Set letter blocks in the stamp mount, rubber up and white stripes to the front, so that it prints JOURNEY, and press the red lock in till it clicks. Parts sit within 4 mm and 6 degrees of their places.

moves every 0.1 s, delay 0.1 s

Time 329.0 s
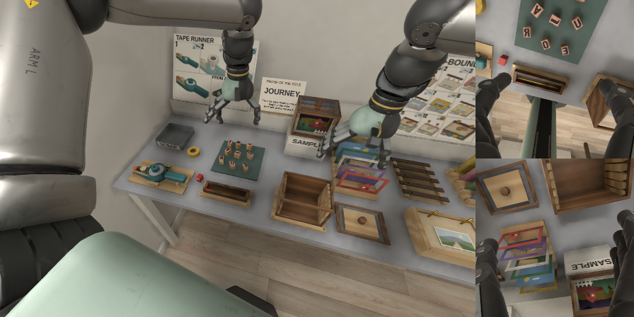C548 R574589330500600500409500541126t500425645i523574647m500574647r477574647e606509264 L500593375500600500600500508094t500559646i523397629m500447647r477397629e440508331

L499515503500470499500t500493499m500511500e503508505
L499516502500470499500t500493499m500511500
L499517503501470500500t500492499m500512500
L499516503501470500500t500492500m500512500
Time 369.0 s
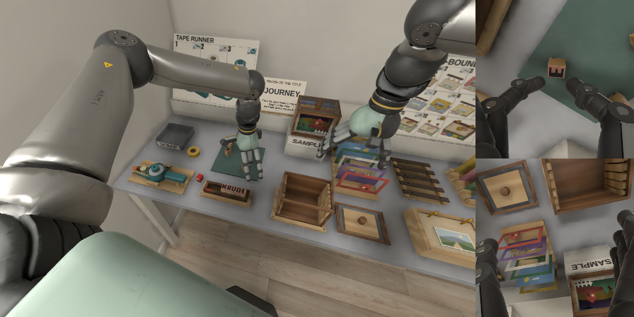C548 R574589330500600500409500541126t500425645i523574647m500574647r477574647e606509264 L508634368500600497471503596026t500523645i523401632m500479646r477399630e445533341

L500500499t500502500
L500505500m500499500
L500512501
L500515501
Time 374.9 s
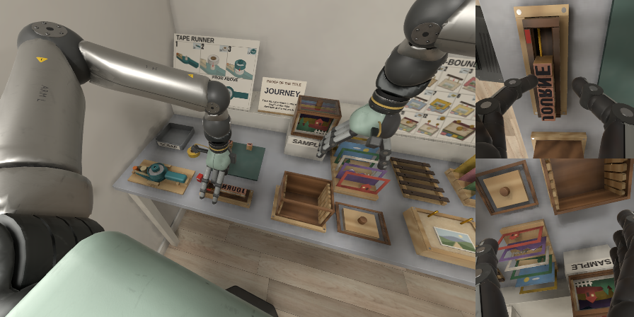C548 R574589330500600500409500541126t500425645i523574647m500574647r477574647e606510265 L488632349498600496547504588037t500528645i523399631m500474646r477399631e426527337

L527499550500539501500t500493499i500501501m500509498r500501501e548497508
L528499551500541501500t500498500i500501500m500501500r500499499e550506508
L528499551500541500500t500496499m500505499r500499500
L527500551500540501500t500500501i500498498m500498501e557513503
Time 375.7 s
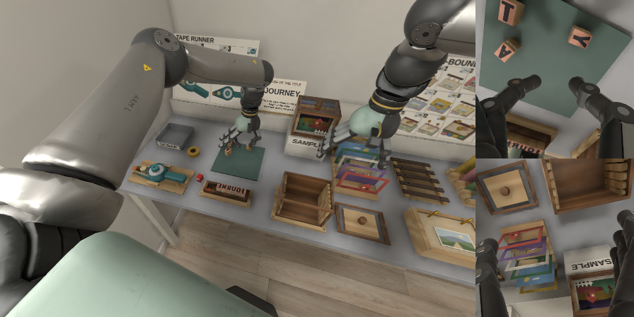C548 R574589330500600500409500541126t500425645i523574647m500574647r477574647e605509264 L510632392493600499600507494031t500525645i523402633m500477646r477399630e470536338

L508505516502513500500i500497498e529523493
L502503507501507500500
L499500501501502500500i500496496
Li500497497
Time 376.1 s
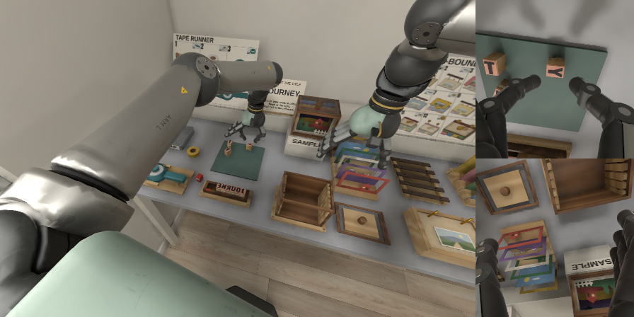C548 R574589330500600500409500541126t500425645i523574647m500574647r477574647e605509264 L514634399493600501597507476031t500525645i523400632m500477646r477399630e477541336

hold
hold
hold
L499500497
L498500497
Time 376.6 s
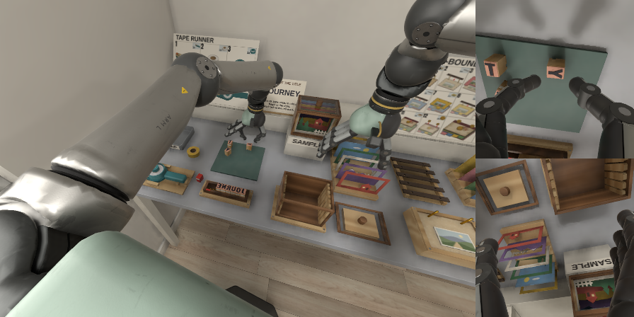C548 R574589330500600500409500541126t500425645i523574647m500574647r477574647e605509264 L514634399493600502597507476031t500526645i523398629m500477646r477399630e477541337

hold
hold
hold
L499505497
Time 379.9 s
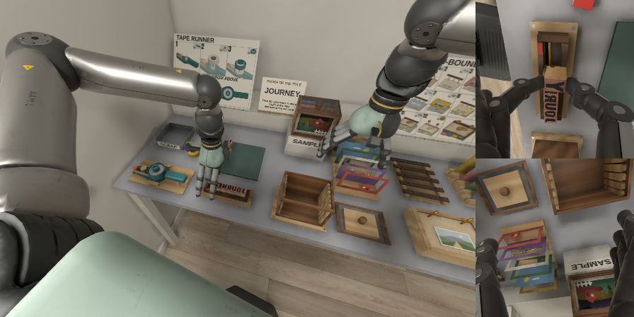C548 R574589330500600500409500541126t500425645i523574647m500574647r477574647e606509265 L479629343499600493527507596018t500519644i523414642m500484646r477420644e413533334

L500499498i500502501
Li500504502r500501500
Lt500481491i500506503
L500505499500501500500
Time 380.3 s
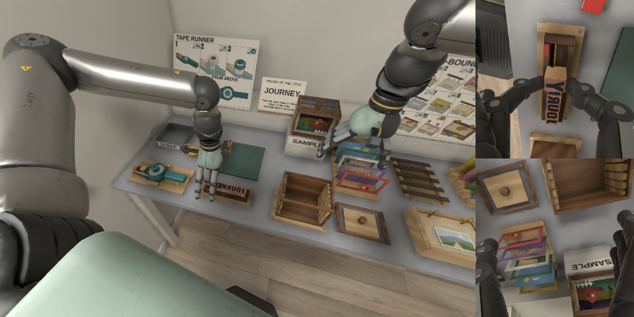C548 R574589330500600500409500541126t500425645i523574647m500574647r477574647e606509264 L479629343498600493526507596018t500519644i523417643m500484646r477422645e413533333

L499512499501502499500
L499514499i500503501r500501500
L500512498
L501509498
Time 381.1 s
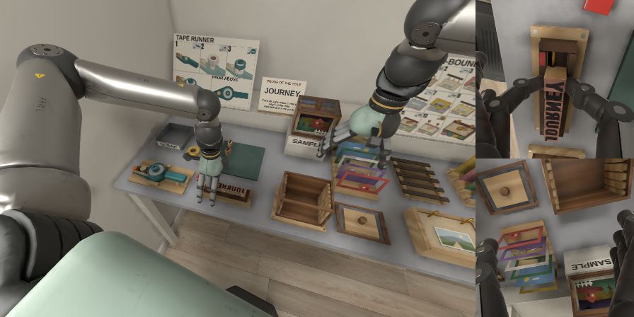C548 R574589330500600500409500541126t500425645i523574647m500574647r477574647e606509264 L479638343499600494528506596018t500519644i523422645m500483646r477423645e413538335

L502504498
L501502498
hold
hold
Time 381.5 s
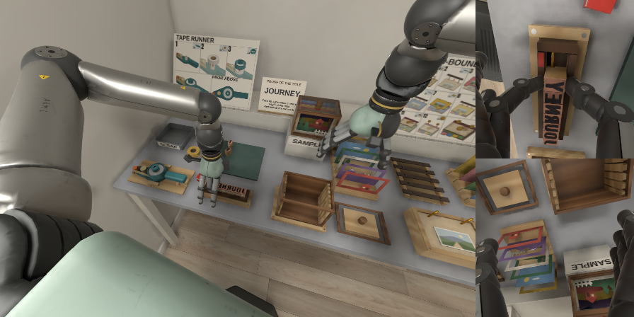C548 R574589330500600500409500541126t500425645i523574647m500574647r477574647e606509265 L479640343499600494528506596018t500519644i523422645m500483646r477423645e414538335

L500501499t500489496m500518493
Lt500498499m500503499
Lt500501500m500500501
Lm500500499
Lt500502500m500501499
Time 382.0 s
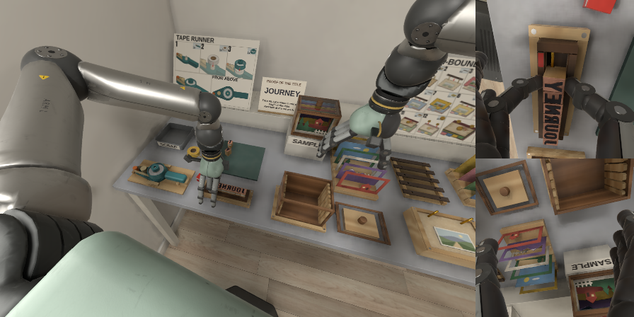C548 R574589330500600500409500541126t500425645i523574647m500574647r477574647e606510265 L479640343499600494528506596021t500519643i523422645m500481647r477423645e414538335

Lm500501499
Lt500506501i500498499m500497500r500498499
L500498498t500510502i500488494m500494500r500489494
L500492499t500512502i500483491m500493500r500483491
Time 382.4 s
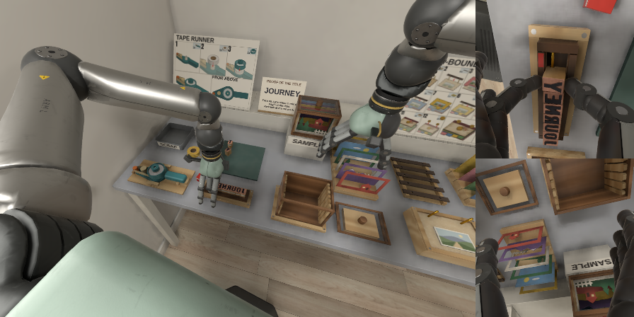C548 R574589330500600500409500541126t500425645i523574647m500574647r477574647e606509265 L479639343499600494528506596026t500522644i523419644m500478646r477420644e414538335

L500486500i500484490m500496500e503492499
L497482502501501500500t500502500i500488491r500486490e499489497
L491480506501502500500t500499500i500495496r500490492
L482486513501504500500
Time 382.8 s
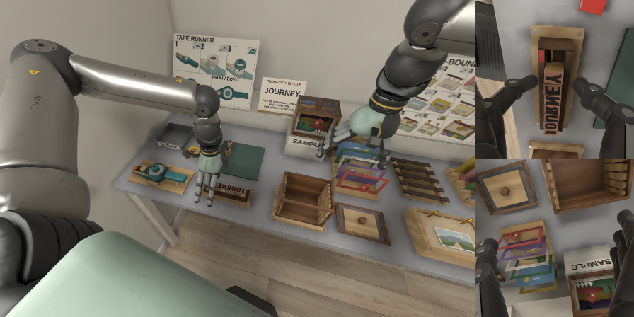C548 R574589330500600500409500541126t500425645i523574647m500574647r477574647e606509264 L477633345499600495530505595038t500529645i523405636m500474646r477402633e411534333

L475494518501506500500i500492493m500501500r500495496
L472501521501507500500m500500501
L472504521502506500500t500495499i500496496m500508498r500500501
L479506515502505500500t500499500i500497497m500501500r500499500
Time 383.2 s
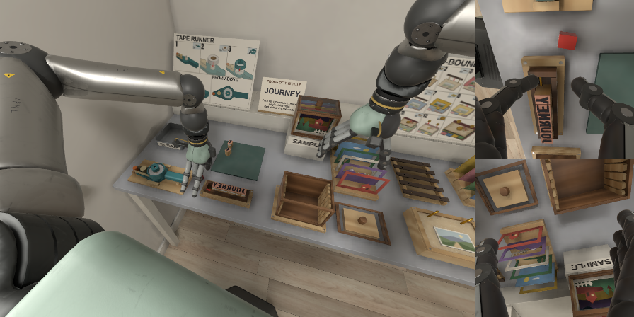C548 R574589330500600500409500541126t500425645i523574647m500574647r477574647e606509264 L466632354499600497538503592035t500527645i523401632m500475647r477397629e403536329

L488506508t500497500m500505499r500501500
L495504503t500491498i500499499m500513497r500503502
Lt500499500i500496496m500501500r500499499
Li500497498m500496501
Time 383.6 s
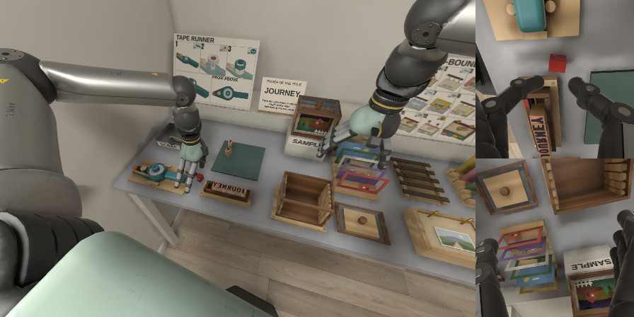C548 R574589330500600500409500541126t500425645i523574647m500574647r477574647e606509264 L463634356499600498540503591020t500522644i523402633m500485645r477399630e401537328

L500499498500501500500i500495496
hold
hold
L501498499
hold
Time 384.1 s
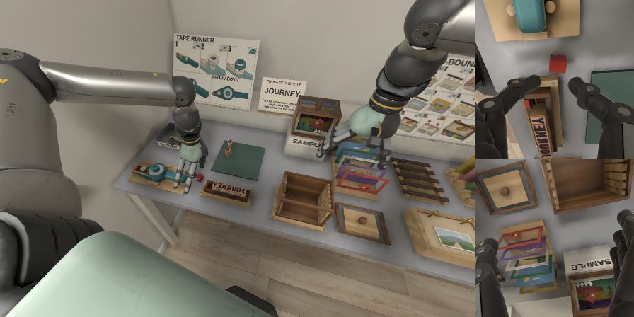C548 R574589330500600500409500541126t500425645i523574647m500574647r477574647e606509264 L463634356499600497541503591030t500524644i523399630m500477646r477397629e401537328

L502498500
L502498500
hold
hold
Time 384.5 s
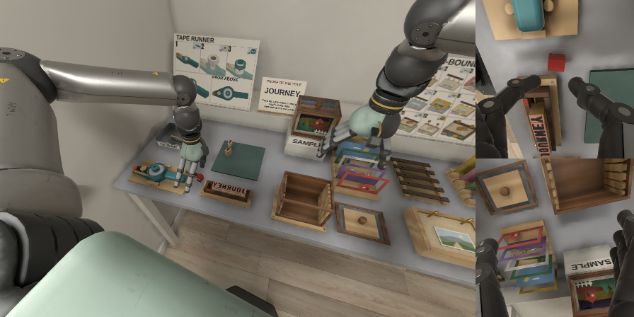C548 R574589330500600500409500541126t500425645i523574647m500574647r477574647e606509264 L463634357499600497541503591030t500525644i523399630m500477646r477397629e402537328

L500502499501498500500
L500506500501495501500e505500503
L499511500500495501500e506501504
L500513500500496500500
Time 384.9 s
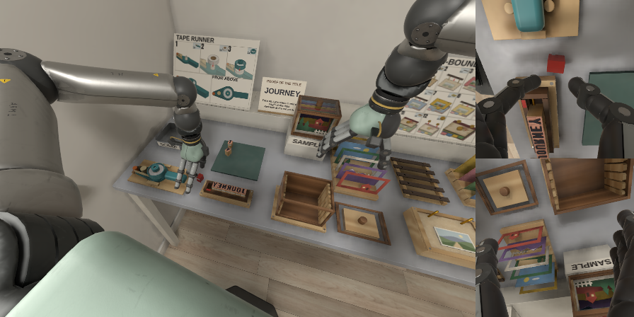C548 R574589330500600500409500541126t500425645i523574647m500574647r477574647e606509264 L463636357498600498537503593030t500525644i523399630m500477646r477397629e403537329

L500516499
L500517499
L500513499
L500509498t500499500m500501500
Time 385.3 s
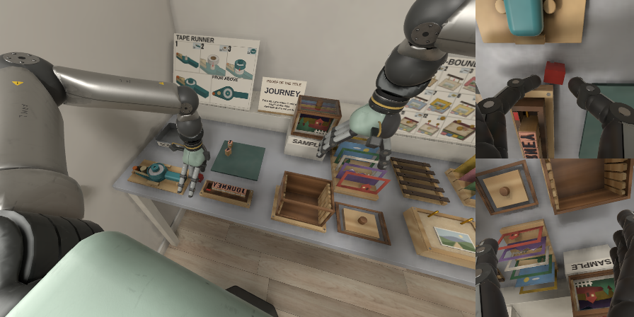C548 R574589330500600500409500541126t500425645i523574647m500574647r477574647e606509264 L463643357498600498535503594030t500525644i523399630m500477646r477397629e404540330

L501504499t500496500m500504500
L500502499
Lm500504500
Lt500496500m500504500
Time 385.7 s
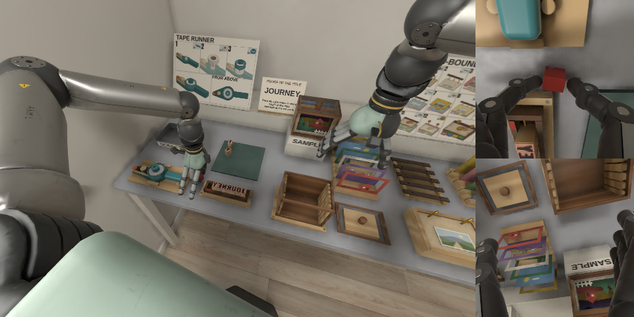C548 R574589330500600500409500541126t500425645i523574647m500574647r477574647e606509264 L463646357498600498535503594024t500522644i523399630m500480646r477397629e404541330

Lm500504500
L501497499t500501500m500501500
L501492498t500493498i500501500m500512496r500503503
L501485498t500486494i500503503m500524489r500506505
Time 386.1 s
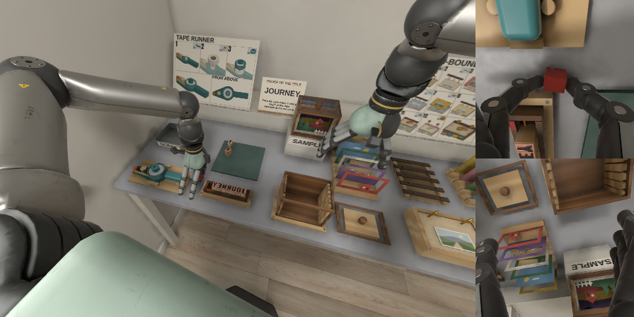C548 R574589330500600500409500541126t500425645i523574647m500574647r477574647e606509264 L463644357498600498535503594021t500521645i523399631m500482647r477397629e404540330

L500477499500499500500t500480491i500506505m500530484r500506505
L502471498i500507505m500528486r500506505
L507471492500497500500t500480492i500507505m500529486r500506505
L513476485500495500500i500507505r500506505e506488501
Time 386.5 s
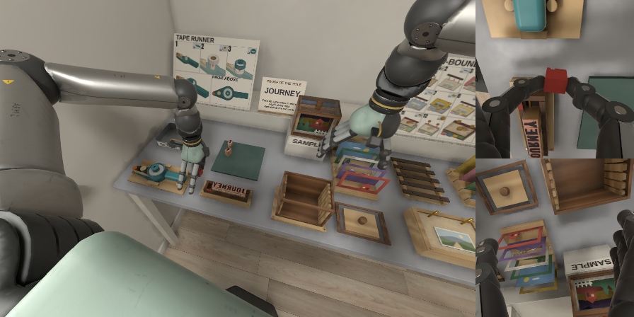C548 R574589330500600500409500541126t500425645i523574647m500574647r477574647e606509264 L464634356499600498533502594018t500519644i523407637m500484646r477404635e402537329

L521485477500492500500i500507504r500507505e513491505
L526494472500489500500i500506504e516495508
L522498475500490500500
L515499483500494500500i500505502r500503502
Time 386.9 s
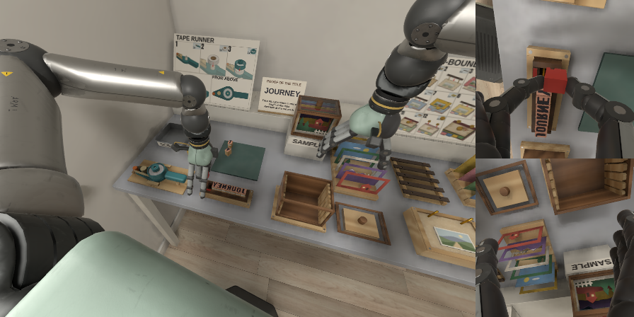C548 R574589330500600500409500541126t500425645i523574647m500574647r477574647e606510265 L473630346499600498519502598018t500519644i523414642m500483646r477411640e406534331

L507500492i500502501r500503502
Li500502501
L500499499i500504502
Li500503501
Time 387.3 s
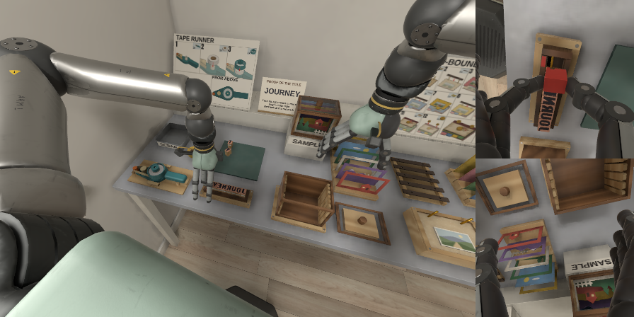C548 R574589330500600500409500541126t500425645i523574647m500574647r477574647e606510264 L475630344499600498518502598018t500519644i523418644m500483646r477414642e408534331

hold
Li500502501
hold
L499500499
hold
L500499498500499500500
hold
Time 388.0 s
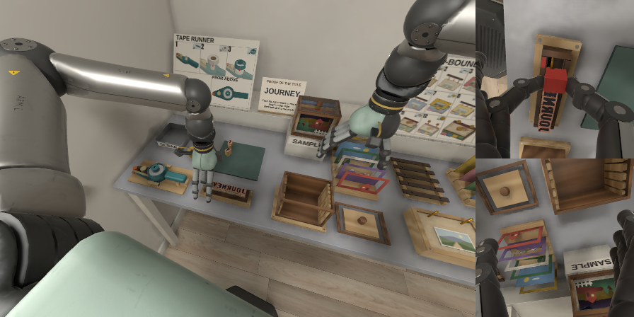C548 R574589330500600500409500541126t500425645i523574647m500574647r477574647e606510264 L475631344499600498518502598018t500519644i523421645m500483646r477414642e408534331

hold
L499506499499502500500
L499512500498504500500
L499513499
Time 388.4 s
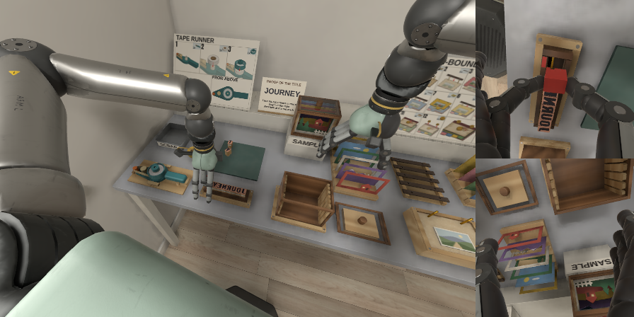C548 R574589330500600500409500541126t500425645i523574647m500574647r477574647e606510265 L474633344499600496519504598018t500519644i523421645m500483646r477414642e408536332

L501511499
L501509498
L501507498
L500505499
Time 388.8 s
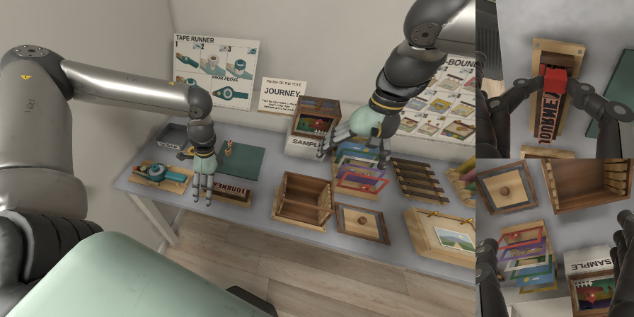C548 R574589330500600500409500541126t500425645i523574647m500574647r477574647e606510264 L474637344499600496520504598018t500519644i523421645m500483646r477414642e409538333

L500504499
L500504499
L501504498500501500500
hold
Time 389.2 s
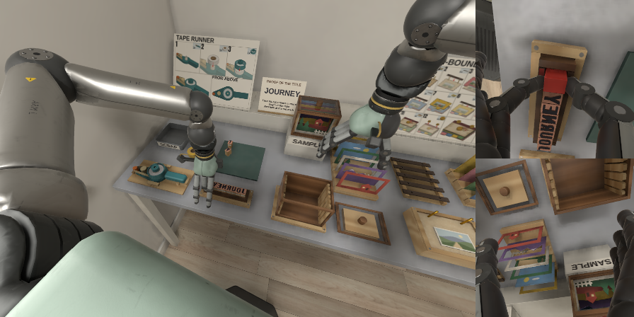C548 R574589330500600500409500541126t500425645i523574647m500574647r477574647e606510264 L474640344499600496520504598018t500519644i523421645m500483646r477414642e409539333

L500501498
L500501499
hold
L500500499
L500496498
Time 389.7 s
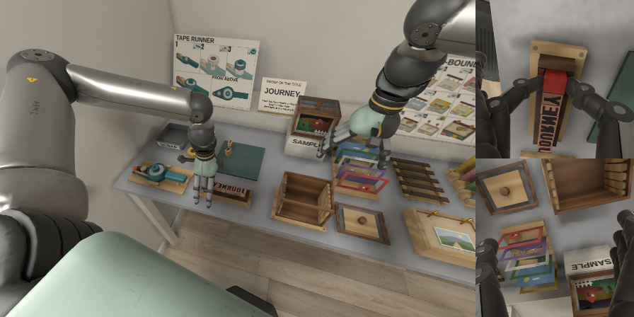C548 R574589330500600500409500541126t500425645i523574647m500574647r477574647e606510265 L475640344499600496521504598018t500518644i523421645m500483646r477414642e409539333

L500491499
L500485499
L501482498
L501484498e502491499
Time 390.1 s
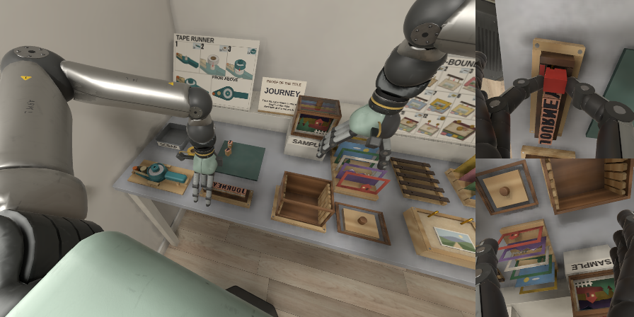C548 R574589330500600500409500541126t500425645i523574647m500574647r477574647e606510264 L474636344499600496521504598018t500519644i523421645m500483646r477414642e408537332

L500489499e501492499
L500494500
hold
hold
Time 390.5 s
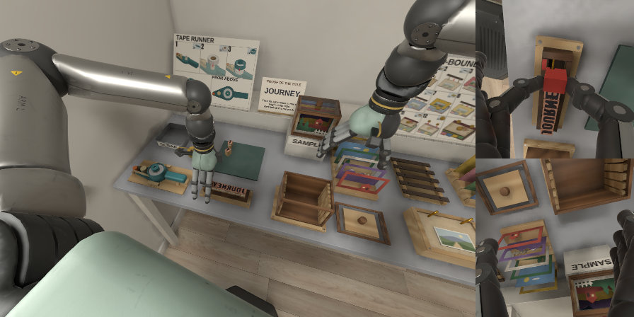C548 R574589330500600500409500541126t500425645i523574647m500574647r477574647e606510264 L474632344499600496521504598018t500519644i523421645m500483646r477414642e408534332

hold
L500503498
L500508498
L501510499
L501510499
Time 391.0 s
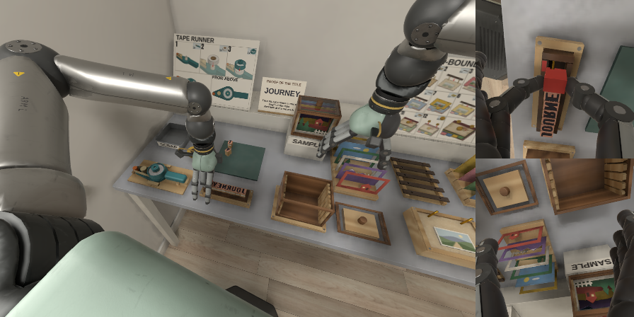C548 R574589330500600500409500541126t500425645i523574647m500574647r477574647e606510265 L474634344499600496521504598018t500519644i523421645m500483646r477414642e409536332

L500509498
L500507498
L501505499500500500500
L501505499
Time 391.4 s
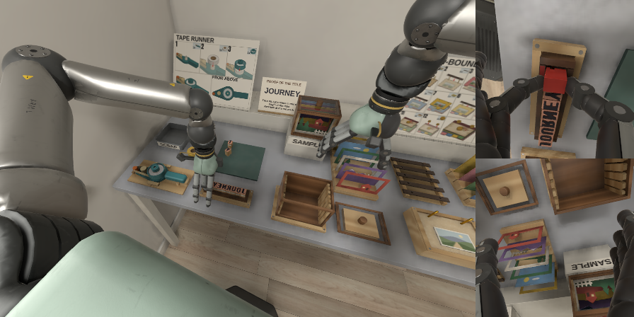C548 R574589330500600500409500541126t500425645i523574647m500574647r477574647e606510264 L475638344499600496521505598018t500519644i523421645m500483646r477414642e409538333

L500504499
L500503499
hold
hold
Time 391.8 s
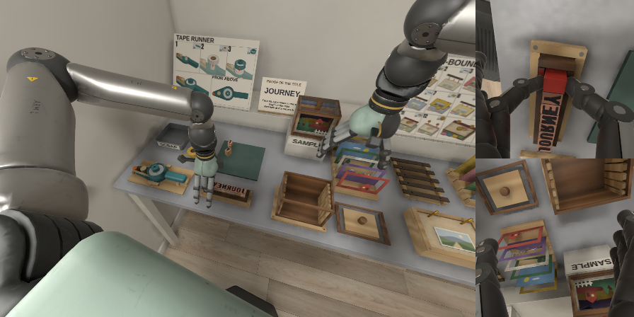C548 R574589330500600500409500541126t500425645i523574647m500574647r477574647e606510265 L475640344499600496521505598018t500518644i523421645m500483646r477414642e410538333

hold
L500496498
L500491498
L500486499
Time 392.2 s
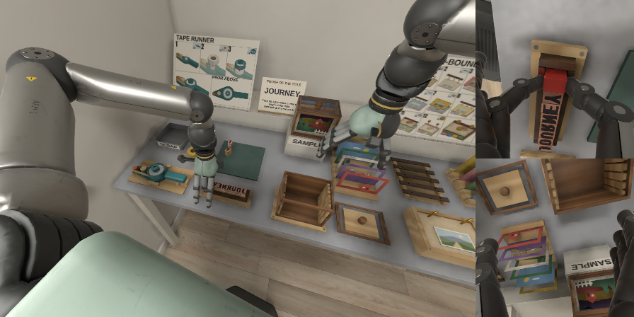C548 R574589330500600500409500541126t500425645i523574647m500574647r477574647e606510264 L475638344499600496521505598018t500518644i523421645m500483646r477414642e409538333

L501483499
L501485499
L501488499
L500493499
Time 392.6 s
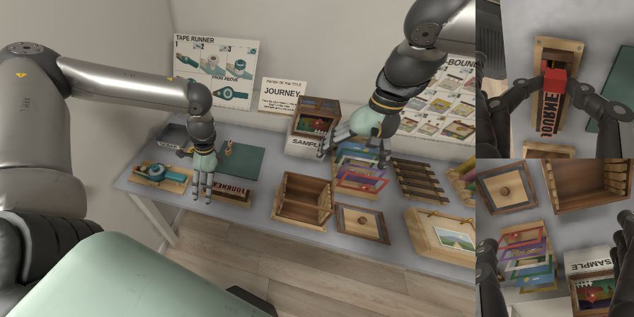C548 R574589330500600500409500541126t500425645i523574647m500574647r477574647e606510265 L475632344499600495521505598018t500518644i523421645m500483646r477414642e408535332

hold
hold
hold
L500504499
L500508499499500501500
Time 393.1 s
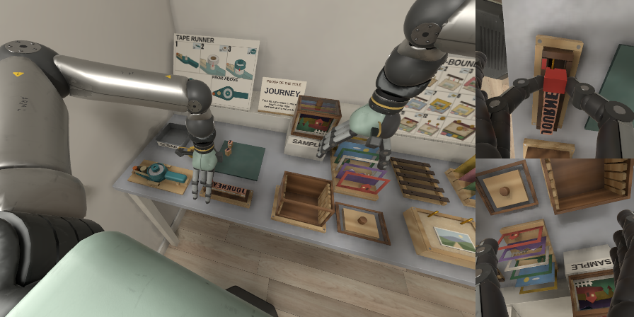C548 R574589330500600500409500541126t500425645i523574647m500574647r477574647e606510264 L475632344499600495521505598018t500518644i523421645m500483646r477414642e408536332

L500510499
L501510499500500500500
L501509499
L500507499e504501502
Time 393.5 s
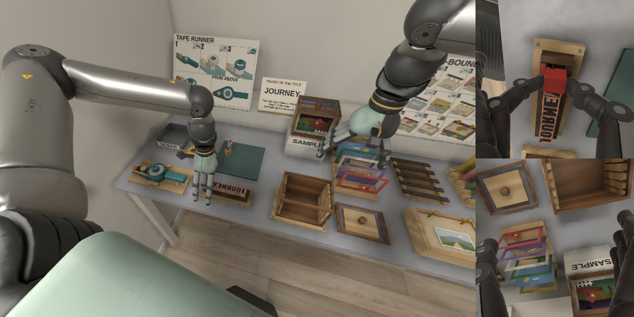C548 R574589330500600500409500541126t500425645i523574647m500574647r477574647e606510264 L475637344498600494521506598018t500518644i523421645m500483646r477414642e409538333

L500506499
L501504499
hold
L500500499
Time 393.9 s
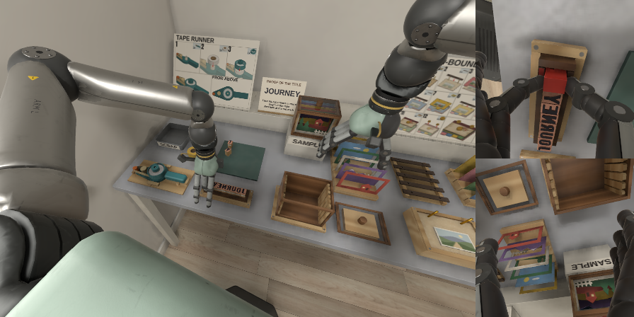C548 R574589330500600500409500541126t500425645i523574647m500574647r477574647e606510264 L475640344498600495521506598018t500518644i523421645m500483646r477414642e410538333

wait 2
L500500499t500490497m500516494
L500501499t500499500m500501500
Lt500501500m500499500
hold
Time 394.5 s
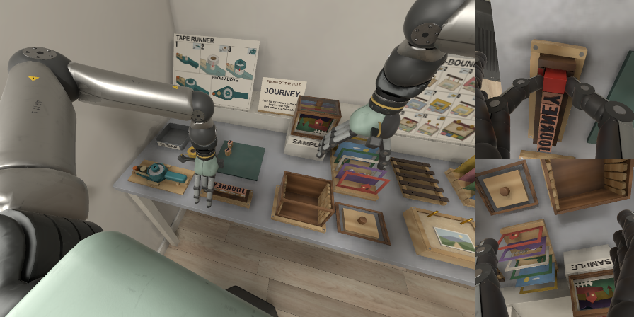C548 R574589330500600500409500541126t500425645i523574647m500574647r477574647e606510265 L475640345499600495521505598020t500518644i523421645m500481647r477414642e410538334

Lt500502500m500501499
Lt500503500m500501499
L500499498t500507500i500498499m500497499r500499499
L500497498t500506501i500492496m500499499r500495496
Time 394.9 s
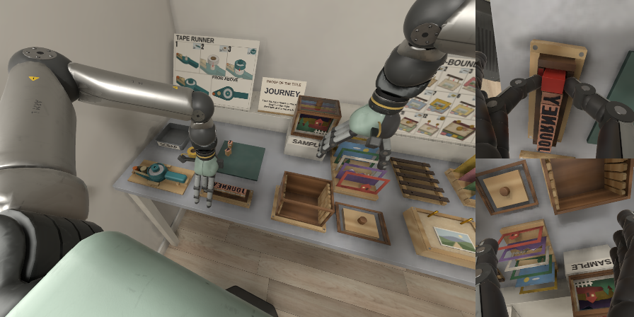C548 R574589330500600500409500541126t500425645i523574647m500574647r477574647e606510265 L475640345499600495521505598022t500519643i523421645m500479647r477414642e410538333

L500492499t500507501m500497500
L500488499t500502501i500487492r500490493
L500487495501501500500i500488492r500490493
L498490491502502500500i500488492r500490493
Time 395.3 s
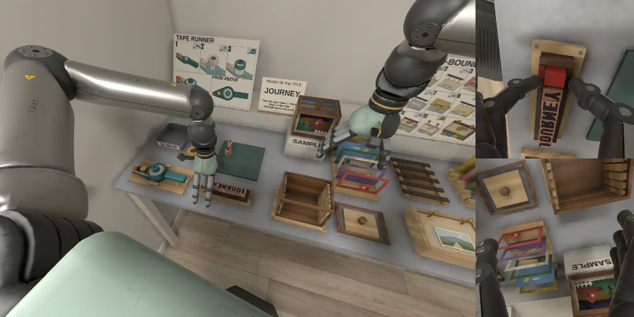C548 R574589330500600500409500541126t500425645i523574647m500574647r477574647e606510264 L475636344499600495521505598031t500525644i523411640m500477646r477407637e409537332

L496494486504503499500i500490492r500493495
L496498483504504498500i500493494
L497503487r500498498
L499506495501501500500
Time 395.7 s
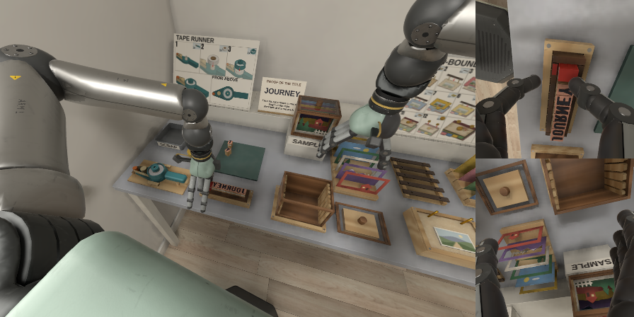C548 R574589330500600500409500541126t500425645i523574647m500574647r477574647e606510265 L473635339500600500526500597031t500525645i523400631m500477646r477399631e405537331

L500507499
L501506499i500499499
L500507498t500501501
L499508497
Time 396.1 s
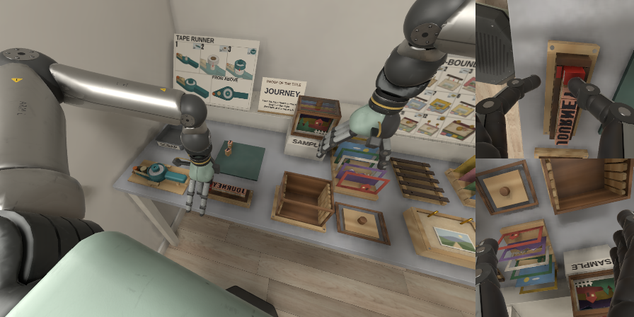C548 R574589331500600500409500541126t500425645i523574647m500574647r477574647e606510265 L473637339500600501526499597030t500524644i523398629m500477646r477398630e405538331

L499508497
L499506497t500503502
L499500497
L499493498
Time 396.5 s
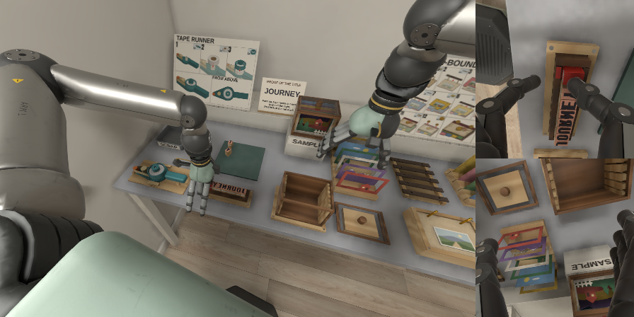C548 R574589331500600500409500541126t500425645i523574647m500574647r477574647e606510265 L473637339500600502526498597029t500524644i523398629m500477646r477398630e405538331

L500486499t500503502e502491499
L501482499t500501500
L501487498t500499499
hold
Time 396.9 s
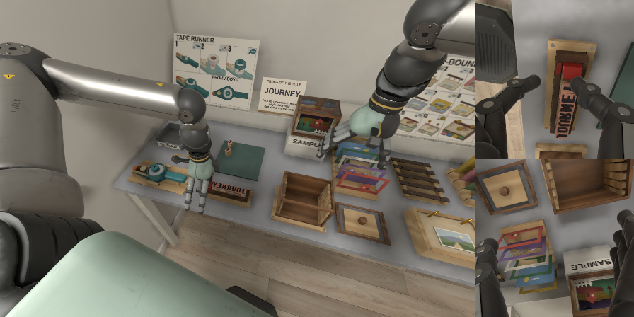C548 R574589330500600500409500541126t500425645i523574647m500574647r477574647e606510264 L473632339500600501526499597032t500527646i523397629m500477646r477398630e404535330

hold
hold
hold
L500492499t500502500m500498500
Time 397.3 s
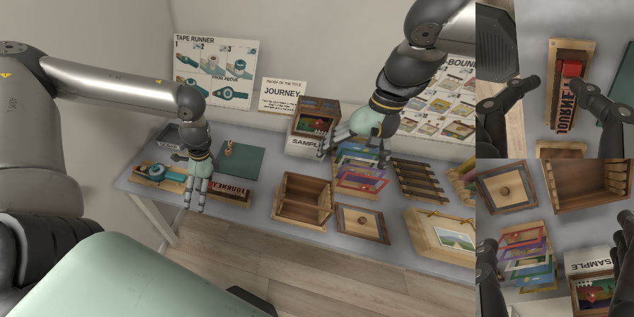C548 R574589330500600500409500541126t500425645i523574647m500574647r477574647e606510264 L473631339500600500526500597031t500525645i523397629m500477646r477398630e405535330

L501482500t500506500m500494500
L505471504t500509500m500491500e505479497
L509464509t500511500m500489500e510472497
L513460515t500512500m500488500e515467497
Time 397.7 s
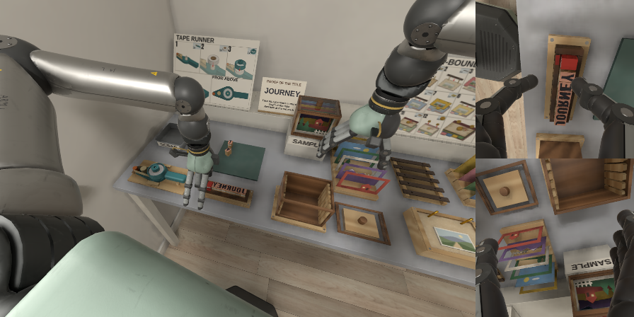C548 R574589330500600500409500541126t500425645i523574647m500574647r477574647e606509264 L474622340500600500526500597043t500531645i523397629m500470646r477398630e406527328

L516463518t500513500m500488500e519470499
L515469518t500513500m500488500e519477500
L511479514t500513500m500488500
L506488508t500513500m500488500
